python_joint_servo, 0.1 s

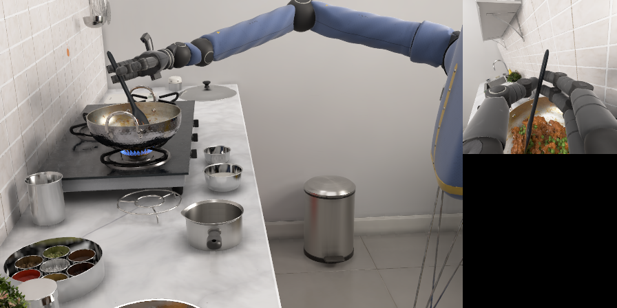R joints 104 17 -111 74 16 12 -144, 1037 264 330, 36 93 -1, 89 -34 -31, 1, tips 0 -13 176, 15 13 178, -15 8 178. Torso joints 530. Base. Camera 362 1850 658, 21 -92 -32, -98 -21 -4
arm.servo_j([1.814, 0.303, -1.945, 1.296, 0.283, 0.215, -2.522])
arm.gripper.move(0.001)
arm.move_thumb(0.000, -0.013, 0.176)
arm.move_index(0.015, 0.013, 0.178)
arm.move_middle(-0.015, 0.008, 0.178)
torso.move(0.530)
base.move(0.000, 0.000, 0.000)

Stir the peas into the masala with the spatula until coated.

arm.servo_j([1.809, 0.289, -1.943, 1.208, 0.288, 0.281, -2.509])
arm.gripper.move(0.000)
arm.move_thumb(0.000, 0.015, 0.161)
arm.move_index(0.015, -0.012, 0.166)
arm.move_middle(-0.015, -0.015, 0.164)
